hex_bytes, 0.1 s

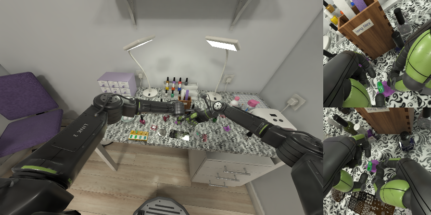R 144 527 420, -77 50 -40, -1 62 79, 0, tips 33 78 95, 29 110 122, 5 40 64, -10 37 59, -22 37 55. L 111 547 476, 9 100 -1, -5 -1 -100, 19, tips 17 -23 107, 17 -71 108, 6 -43 74, -10 -40 66, -22 -40 59. Base. Head 7 42. Camera 1329, 0 68 74, 100 0 0

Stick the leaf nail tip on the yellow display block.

7FB80D816800800800FFF8008008008008008008008008008008008008008008007FE7FA814800800800CDC800800800800800800800800800800800800800800800800800800800800
